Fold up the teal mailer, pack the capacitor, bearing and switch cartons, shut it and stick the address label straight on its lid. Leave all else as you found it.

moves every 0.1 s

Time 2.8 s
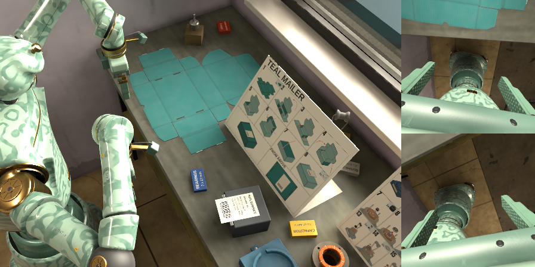C553 R453728390500600500533500405110e457695321 L441716467499600500533500405110e400664527

hold
B501498502
B504494508
R500500500 B508489516
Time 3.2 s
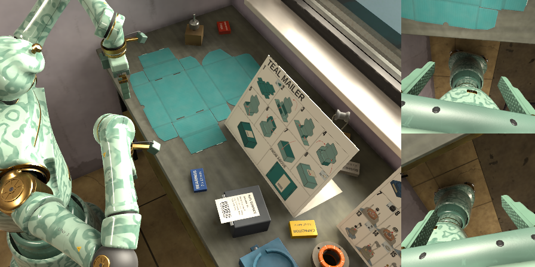C553 R454728390501600500534500406110e459695321 L441716468499600500534500406110e400664526

L501500499 B513484523
B517478530
B520474536
B522471541
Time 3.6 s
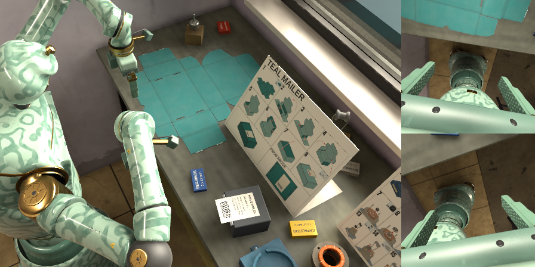C553 R467728394500600500543500410110e476695325 L447716469499600499543500410110e400664524

B524469545
B525467547
B526466548
B526466547
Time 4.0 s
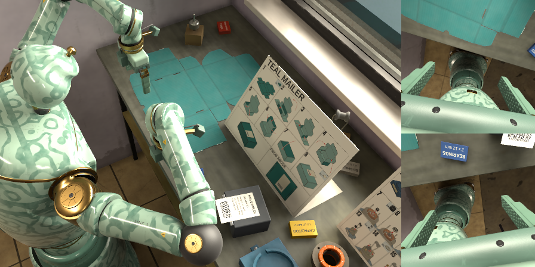C553 R484728400500600500555500416110e502695333 L453716472499600499555500416110e399664520

B525468546
B523470542
B521473538
B518477533
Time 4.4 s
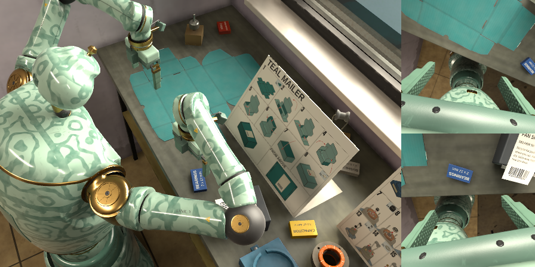C553 R498728408500600500565500424110e525695344 L459716476499600499565500424110e399664517

B514482526
B510487519
B506492511
hold
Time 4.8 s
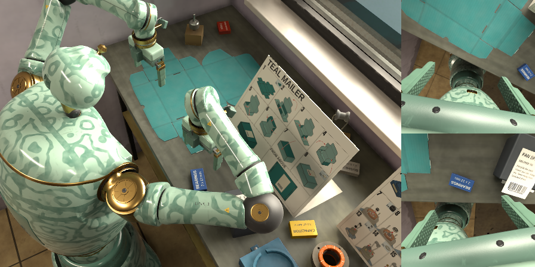C553 R504728412500600500568500427110e536695351 L461716478499600499568500427110e399664515

R499499499
hold
hold
hold
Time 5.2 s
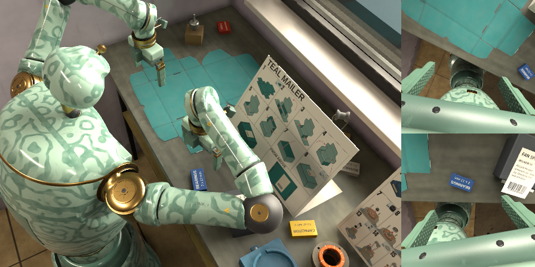C553 R503728412500600500568500427110e536695351 L461716478499600499568500427110e399664515

L496506510500501500500
L492512521499503500495
L488518531499505499500
L486522537499506499492
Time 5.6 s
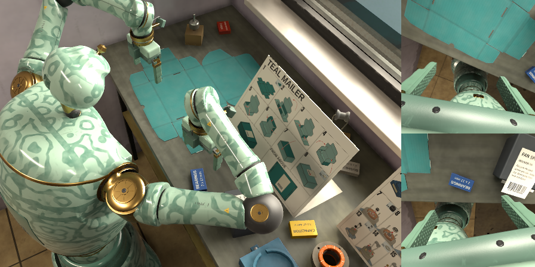C553 R504728412500600500568500427110e536695351 L458722487500600498564498423097e395669520

L485523540499505499500
L486523540499505499491
L486523540500506499500
L485524540500506500492
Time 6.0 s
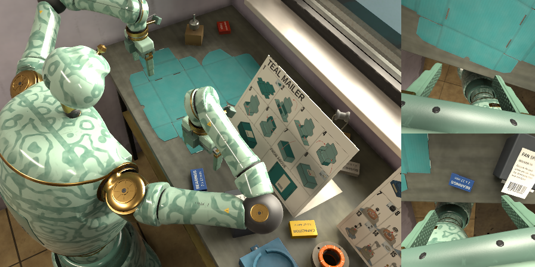C553 R504728412500600500568500427110e536695351 L452732504502600496557496418080e384681528

L485524540499506500500
L485523540499506499492
L485523540500506499500
L486523540500505499491
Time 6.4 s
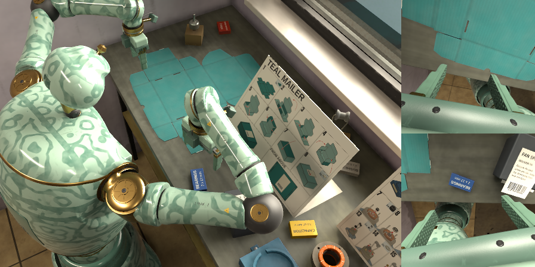C553 R503728412500600500568500427110e536695351 L445742522502600495550494414063e373692532

L486523539500505499500
L486523538499506499487
L487520533499505499500
L490515525500503500500
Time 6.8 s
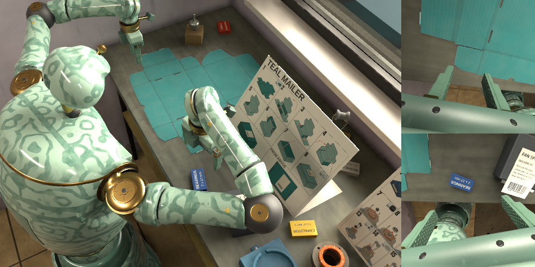C553 R503728412500600500568500427110e536695351 L440752537503600492543492410050e367700532

L495507514501502500500
hold
L500499500
hold
hold
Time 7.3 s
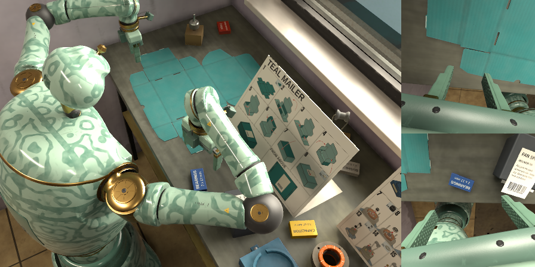C553 R503728412500600500568500427110e536695351 L439753539503600493542492410050e366702532

hold
hold
L500499499
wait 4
R498500501500500501500
R496501503501501502500
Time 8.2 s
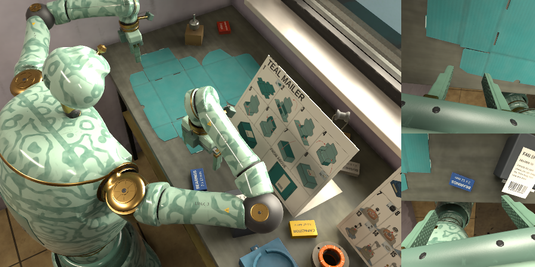C553 R503728412499600500568501427110e536695351 L439753539503600493542492410050e366702532

R494502505501501503500
R491504507501502505500e501500503
R487505509502502507500e501501503
R484505511503503509500e501504506
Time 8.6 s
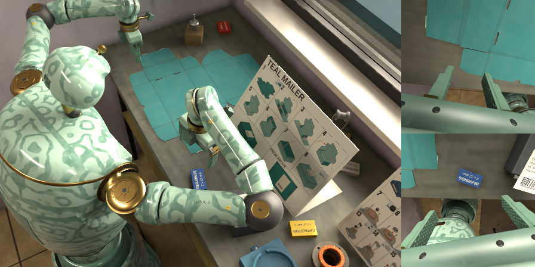C553 R499730416491600503566508425110e536696353 L439753539503600493542492410050e366702532

R480505513502504511500e502505509
R476504515502506513500e502505511
R472504517502507515500e502505511
R467503518502509518500e503508509
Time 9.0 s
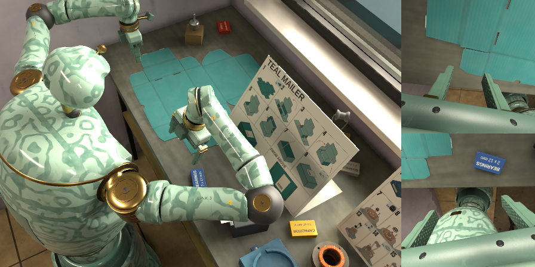C553 R488732423472596507556522420110e537698357 L439753539503600493542492410050e366702532

R463500519501511521500e502509512
R459496520499513525500e502511513
R457491521497515528500e502512512
R456486523494517531500e502514514
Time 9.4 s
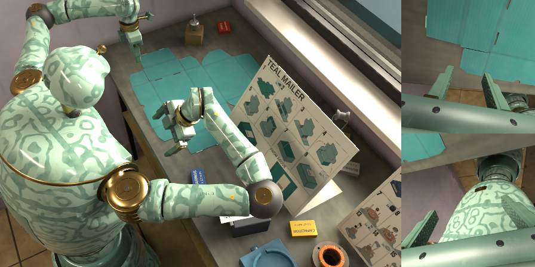C553 R471730432442580513528535411110e538702363 L439753539503600493542492410050e366702532

R456481524491519533500e501514515
R457476526487521536500e501516514
R461471529483522538500e501519515
R468467533479523540500e500520516
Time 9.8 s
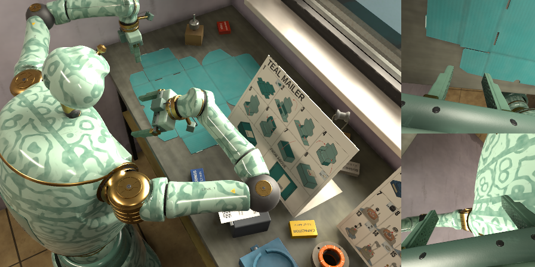C553 R453720444414545523484517403110e539708370 L439753539503600493542492410050e366702532

R476465537474524542500e499520516
R485466541470524544500e498522515
R494469545465524546500e497523515
R504475550461524548500e496522515
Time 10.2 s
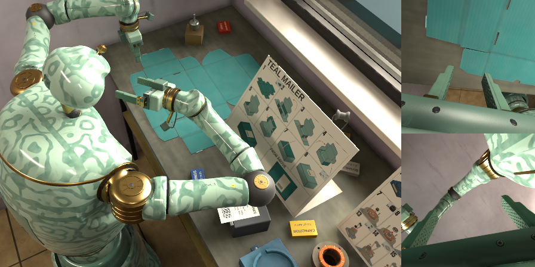C553 R448706462410502544460454421110e538716378 L439753539503600493542493410050e366702532

R513483553456523549500
R520494554452521551500
R524504552450519550500
R524514547449518549500
